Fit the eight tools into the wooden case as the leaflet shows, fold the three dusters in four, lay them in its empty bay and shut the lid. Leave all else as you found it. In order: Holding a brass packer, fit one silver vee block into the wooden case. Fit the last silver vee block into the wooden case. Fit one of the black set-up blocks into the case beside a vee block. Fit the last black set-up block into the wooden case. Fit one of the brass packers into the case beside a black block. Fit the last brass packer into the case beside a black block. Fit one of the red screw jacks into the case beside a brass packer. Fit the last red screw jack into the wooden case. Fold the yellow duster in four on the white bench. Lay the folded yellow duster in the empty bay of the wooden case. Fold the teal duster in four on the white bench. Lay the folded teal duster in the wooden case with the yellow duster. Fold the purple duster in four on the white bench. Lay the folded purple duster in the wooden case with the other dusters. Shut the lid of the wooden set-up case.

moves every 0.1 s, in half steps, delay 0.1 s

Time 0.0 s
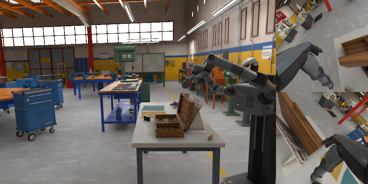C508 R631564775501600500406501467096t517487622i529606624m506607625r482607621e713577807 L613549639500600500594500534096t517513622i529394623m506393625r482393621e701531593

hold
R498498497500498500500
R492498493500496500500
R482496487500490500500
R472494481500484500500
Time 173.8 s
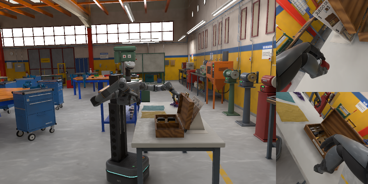C508 R485590702501600500593499536059t517509624i527585625m506585625r487540567e396584728 L602610823506600496420507560023t516473623i525434625m506432624r486457556e554585924

L419488434500504500500
L426492426500506500500
L432494418
L437498415500504503500
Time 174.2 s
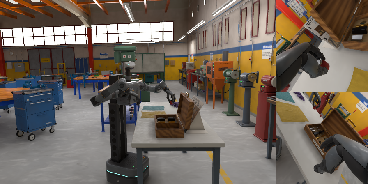C508 R485590702501600500593499536059t517509624i527585625m506585625r487540567e396584728 L587608810506600496422507562023t516473623i525434625m506432624r486457556e560589915

L437498412500506503500
L439498411500506500500
L442500411e529506395
L449502410500504500500e521500399
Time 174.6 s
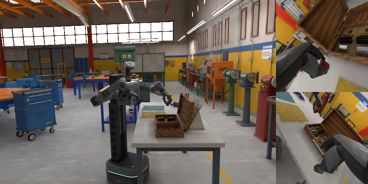C508 R485590702501600500593499536059t517509624i527585625m506585625r487540567e396584728 L573608792505600496424507565023t516473623i525434625m506432624r486457556e569594894

L461502409
L472504407498504501500
L484508406
L495510404497502500500t504475491
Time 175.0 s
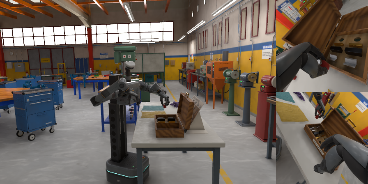C508 R485590702501600500593499536059t517509624i527585625m506585625r487540567e396584728 L564609772505600496426506567023t516473623i525434625m506432624r486457556e572593872

L502510403497502500500
L505510404
L505510404497502500500e484482426
L508512407497504500500e481480428
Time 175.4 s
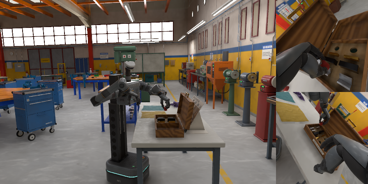C508 R485590702501600500593499536059t517509624i527585625m506585625r487540567e396584728 L564612748505600496427506568023t516473623i525434625m506432624r486457556e569591849

L511514414e479482435
L516516424
L520518435
L524520447
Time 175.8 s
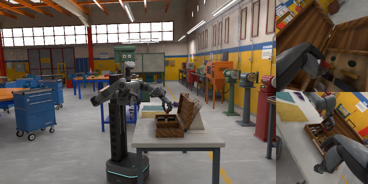C508 R485590702501600500593499536059t517509624i527585625m506585625r487540567e396584728 L566615730505600496428507569023t517473623i525434625m506432624r486457556e564587836

L529524456
L533524464
L530526471
L527528476
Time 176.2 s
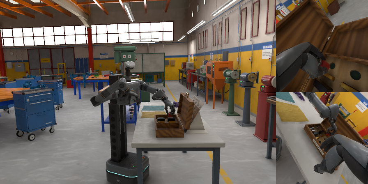C508 R485590702501600500593499536059t517509624i527585625m506585625r487540567e396584728 L571620722505600495428507569023t517473623i525434625m506432624r486457556e560587831

L519530482
L514530489
L508528494
L504522499
